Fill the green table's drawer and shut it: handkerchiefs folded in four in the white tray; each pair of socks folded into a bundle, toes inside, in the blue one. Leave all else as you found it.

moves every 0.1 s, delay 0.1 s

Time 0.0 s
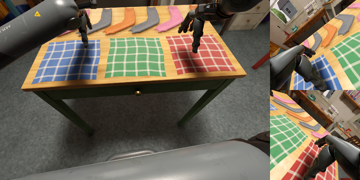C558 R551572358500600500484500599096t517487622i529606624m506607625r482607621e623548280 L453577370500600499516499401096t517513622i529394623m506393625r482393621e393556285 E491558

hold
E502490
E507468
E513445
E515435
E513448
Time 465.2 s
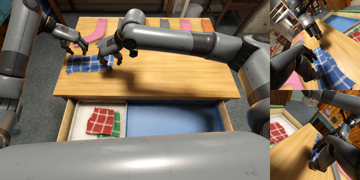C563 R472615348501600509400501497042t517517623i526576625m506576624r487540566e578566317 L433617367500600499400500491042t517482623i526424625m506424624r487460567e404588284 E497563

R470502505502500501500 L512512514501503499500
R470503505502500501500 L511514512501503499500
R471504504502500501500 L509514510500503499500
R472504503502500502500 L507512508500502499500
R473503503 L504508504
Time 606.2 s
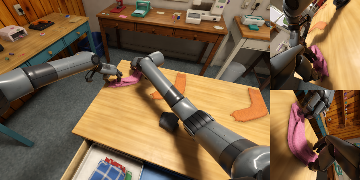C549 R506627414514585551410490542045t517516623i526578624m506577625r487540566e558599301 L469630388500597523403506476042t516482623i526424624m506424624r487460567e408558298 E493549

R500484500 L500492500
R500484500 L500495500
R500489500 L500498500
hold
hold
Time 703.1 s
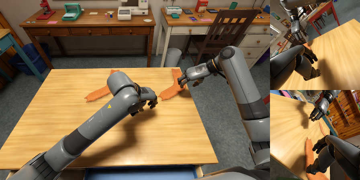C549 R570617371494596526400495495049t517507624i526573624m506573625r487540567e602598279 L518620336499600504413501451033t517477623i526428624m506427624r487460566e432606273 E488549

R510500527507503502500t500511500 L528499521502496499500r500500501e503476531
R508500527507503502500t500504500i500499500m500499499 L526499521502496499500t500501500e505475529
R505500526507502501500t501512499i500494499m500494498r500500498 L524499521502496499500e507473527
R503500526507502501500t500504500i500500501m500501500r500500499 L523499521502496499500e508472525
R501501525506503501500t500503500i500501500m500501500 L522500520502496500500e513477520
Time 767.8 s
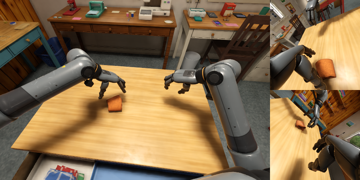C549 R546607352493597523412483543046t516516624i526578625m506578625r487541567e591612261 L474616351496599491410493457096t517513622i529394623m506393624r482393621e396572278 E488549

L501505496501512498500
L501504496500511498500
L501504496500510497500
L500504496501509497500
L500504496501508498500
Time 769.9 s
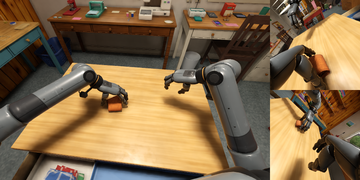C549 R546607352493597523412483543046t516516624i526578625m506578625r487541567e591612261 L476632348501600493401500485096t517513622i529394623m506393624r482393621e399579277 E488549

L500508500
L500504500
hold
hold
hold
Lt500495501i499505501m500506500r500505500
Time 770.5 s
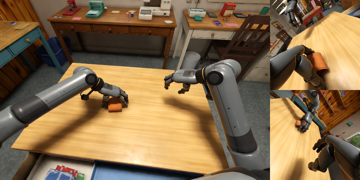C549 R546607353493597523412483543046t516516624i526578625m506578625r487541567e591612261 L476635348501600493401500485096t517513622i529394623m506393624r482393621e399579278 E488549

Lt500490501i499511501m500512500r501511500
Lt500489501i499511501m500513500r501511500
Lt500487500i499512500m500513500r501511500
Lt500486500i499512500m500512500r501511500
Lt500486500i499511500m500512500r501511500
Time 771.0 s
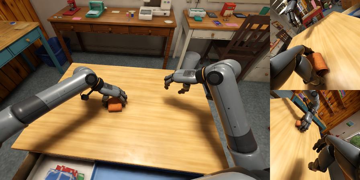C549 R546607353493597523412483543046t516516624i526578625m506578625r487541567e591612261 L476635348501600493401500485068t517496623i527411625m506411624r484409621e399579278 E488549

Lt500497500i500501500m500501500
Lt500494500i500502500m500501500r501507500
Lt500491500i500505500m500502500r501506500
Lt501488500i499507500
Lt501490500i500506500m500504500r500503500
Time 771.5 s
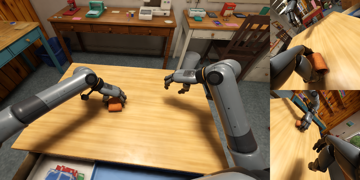C549 R546607352493597523412483543046t516516624i526578625m506578625r487541567e591612261 L475635348501600493401500485051t517485623i527418625m506417624r484420621e399579278 E488549

Lt500492499i500506500m500505500r500504500
Li500505499m500505499r500505500
Lt500498500m500505500r501506500
Li500502500r500505500
Lt500501500
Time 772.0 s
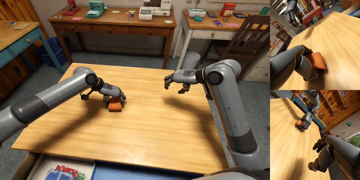C549 R546607352493597523412483543046t516516624i526578625m506578625r487541567e591612261 L475635348501600493401500485035t517476623i526425624m506424624r485427621e399579278 E488549

Lt500501500m500502500r500503500
hold
hold
hold
Lt500501500r500501500
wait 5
L499496500
L499493500
L500490500
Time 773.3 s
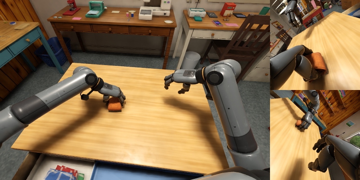C549 R546607352493597523412483543046t516516624i526578625m506578625r487541567e591612261 L475634348501600493401500484036t517479623i526426625m506426624r485431621e399579277 E488549

L501489500
L501487500
L500487500
L500486499
L500486499
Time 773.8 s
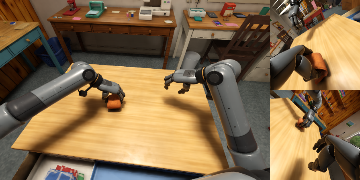C549 R546607352493597523412483543046t516516624i526578625m506578625r487541567e591612261 L475628348501600493401500484036t517479623i526426625m506426624r485431621e398577278 E488549

L500486499501499500500
L500487499
L500487497502498501500
L500487495503498501500
L500487492503498501500
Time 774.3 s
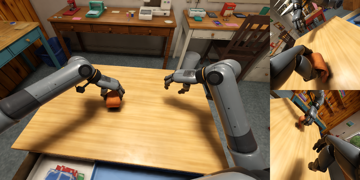C549 R546607352493597523412483543046t516516624i526578625m506578625r487541567e591612261 L475620347500600496402500482036t517479623i526426625m506426624r485431621e396574277 E488549

L499487490503498501500
L499488489503498500500
L499489488503498500500
L499490488503498501500
L500491488502498501500
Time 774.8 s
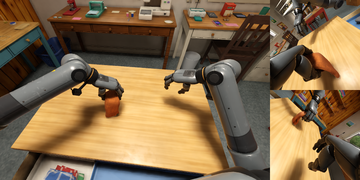C549 R546607352493597523412483543046t516516624i526578625m506578625r487541567e591612261 L475614342500600501402500479036t517479623i526426625m506426624r485431621e391572273 E488549

L500492488502499500500
L499493488502499500500
L499494490502499501500
L499495492
L500497495501499500500
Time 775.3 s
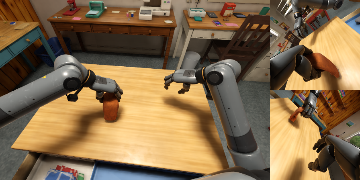C549 R546607353493597523412483543046t516516624i526578625m506578625r487541567e591612261 L475610336498600506403500476036t517479623i526426625m506426624r485431621e387570268 E488549

hold
L500500500500500500500
hold
hold
hold
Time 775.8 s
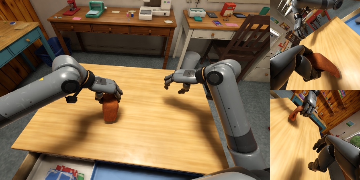C549 R546607352493597523412483543046t516516624i526578625m506578625r487541567e591612261 L475609335498600507403500475036t517479623i526426625m506426624r485431621e387570267 E488549

hold
hold
hold
hold
hold
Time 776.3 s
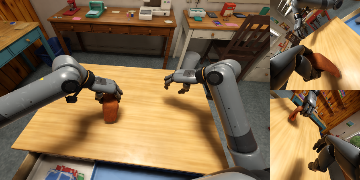C549 R546607352493597523412483543046t516516624i526578625m506578625r487541567e591612261 L475609335498600507403500475036t517479623i526426625m506426624r485431621e387570267 E488549

hold
hold
hold
hold
hold
B499500499
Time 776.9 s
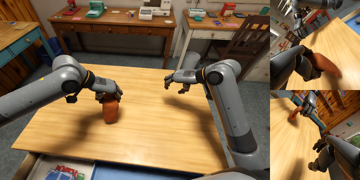C549 R546607352493597523412483543046t516516624i526578625m506578625r487541567e591612261 L475609335498600507403500475036t517479623i526426625m506426624r485431621e387570267 E488549

B498500498
B497500497
B495500497
B493500496
B492500495
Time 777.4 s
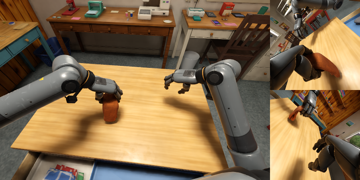C549 R546607352493597523412483543046t516516624i526578625m506578625r487541567e591612261 L475609335498600506403500475036t517479623i526426625m506426624r485431621e387570267 E488549

B491500494
B491500493
B490500493
B490500493
B490500494
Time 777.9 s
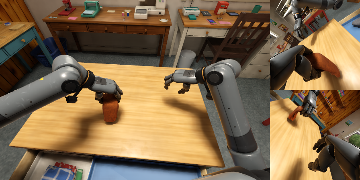C549 R546607352493597523412483543046t516516624i526578625m506578625r487541567e591612261 L474609335498600506403500475036t517479623i526426625m506426624r485431621e387570267 E488549

B490500494
B490500494
B491500495
B493500496
B494500496
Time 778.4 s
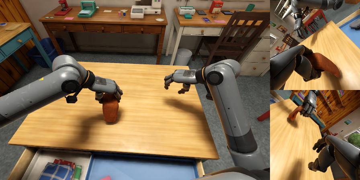C549 R546607353493597523412483543046t516516624i526578625m506578625r487541567e591612261 L474609335498600507403500475036t517479623i526426625m506426624r485431621e387570268 E488549

B496500497
B497500498
hold
B499500500
B498500499
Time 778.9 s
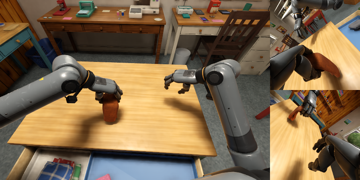C549 R546607353493597523412483543046t516516624i526578625m506578625r487541567e591612261 L474609335498600507403500475036t517479623i526426625m506426624r485431621e387570267 E488549

B496500498
B495500497
B493500496
B492500494
B491500494
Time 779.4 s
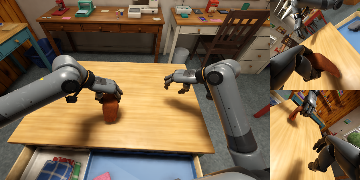C549 R546607352493597523412483543046t516516624i526578625m506578625r487541567e591612261 L475609335498600506403500475036t517479623i526426625m506426624r485431621e387570267 E488549

B490500493
B490500494
B490500493
B490500494
B490500494
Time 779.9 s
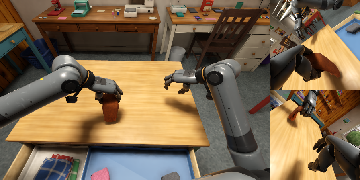C549 R546607352493597523412483543046t516516624i526578625m506578625r487541567e591612262 L475609335498600507403500475036t517479623i526426625m506426624r485431621e387570268 E488549

B491500494
B492500495
B493500496
B494500497
B495500497
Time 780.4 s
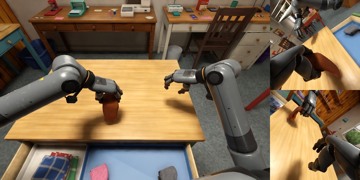C549 R546607353493597523412483543046t516516624i526578625m506578625r487541567e591612261 L474609335498600507403500475036t517479623i526426625m506426624r485431621e387570268 E488549

hold
hold
B499500499
B497500499
B496500498
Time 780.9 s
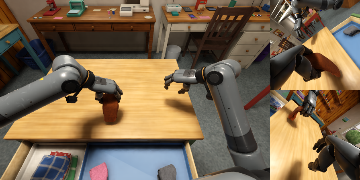C549 R546608352493597523412483543046t516516624i526578625m506578625r487541567e591612260 L475609335498600506403500475036t517479623i526426625m506426624r485431621e387570267 E488549

B495500497
B493500495
B492500494
B491500494
B490500494
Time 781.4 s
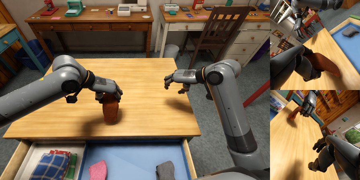C549 R546607352493597523412483543046t516516624i526578625m506578625r487541567e591612261 L475609335498600506403500475036t517479623i526426625m506426624r485431621e387570267 E488549

B490500494
B490500493
B490500493
B490500494
B490500495
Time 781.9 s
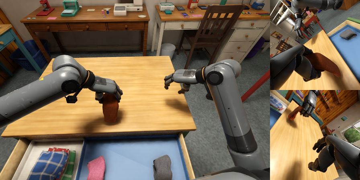C549 R546607352493597523412483543046t516516624i526578625m506578625r487541567e591612261 L474609335498600507403500475036t517479623i526426625m506426624r485431621e387570267 E488549

B491500495
B493500495
B494500496
B495500497
hold
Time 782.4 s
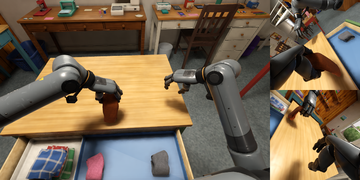C549 R546607352493597523412483543046t516516624i526578625m506578625r487541567e591612261 L474609335498600507403500475036t517479623i526426625m506426624r485431621e387570267 E488549

hold
B499500500
B498500499
B496500498
B495500497
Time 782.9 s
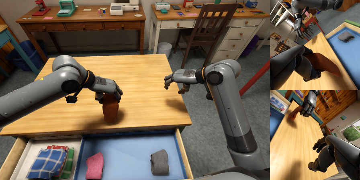C549 R546607352493597523412483543046t516516624i526578625m506578625r487541567e591612261 L475609335498600506403500475036t517479623i526426625m506426624r485431621e387570267 E488549

B493500496
B492500494
B491500494
B491500493
B490500494
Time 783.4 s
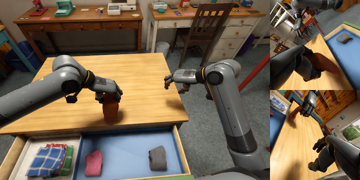C549 R546607353493597523412483543046t516516624i526578625m506578625r487541567e591612261 L474609335498600507403500475036t517479623i526426625m506426624r485431621e387570267 E488549

B489500493
B490500494
B490500494
B491500494
B492500494
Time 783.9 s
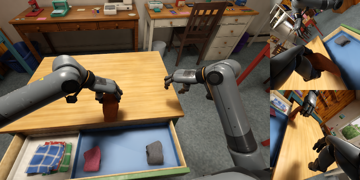C549 R546607353493597523412483543046t516516624i526578625m506578625r487541567e591612261 L474609335498600507403500475036t517479623i526426625m506426624r485431621e387570267 E488549

B493500495
B494500497
B495500498
hold
B499500499
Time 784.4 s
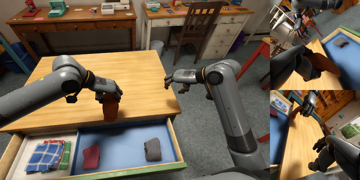C549 R546607353493597523412483543046t516516624i526578625m506578625r487541567e591612261 L474609335498600507403500475036t517479623i526426625m506426624r485431621e387570268 E488549

B499500499
B497500499
B496500498
B495500497
B493500496
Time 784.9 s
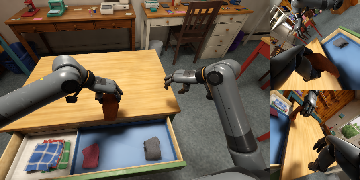C549 R546607353493597523412483543046t516516624i526578625m506578625r487541567e591612261 L474609335498600507403500475036t517479623i526426625m506426624r485431621e387570267 E488549

B492500495
B491500494
B491500493
B490500493
B490500493
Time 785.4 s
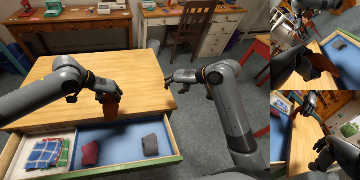C549 R546607353493597523412483543046t516516624i526578625m506578625r487541567e591612261 L474609335498600507403500475036t517479623i526426625m506426624r485431621e387570267 E488549

B489500494
B490500494
B491500494
B492500495
B493500496
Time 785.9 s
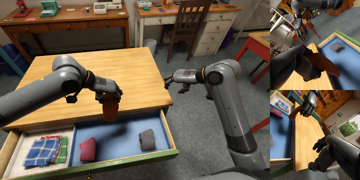C549 R546607353493597523412483543046t516516624i526578625m506578625r487541567e591612261 L474609335498600507403500475036t517479623i526426625m506426624r485431621e387570267 E488549

B494500497
B496500497
B497500498
hold
B498500499
